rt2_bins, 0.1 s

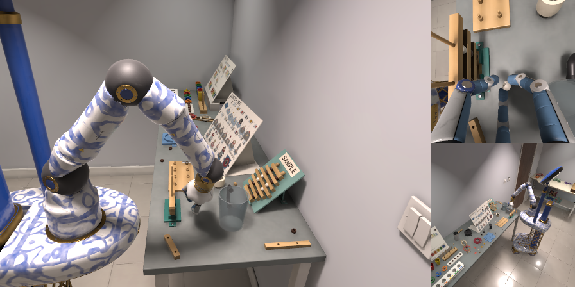R 413 112 69, -12 52 -85, 79 -47 -40, 19, tips 0 -17 147, 15 9 146, -15 9 146. Base. Camera 340 -676 701, 15 88 -45, 99 -14 5

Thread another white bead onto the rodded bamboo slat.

0 128 124 128 134 137 119 224 128 128 128 128 128 128 128 128 128 128 128 128
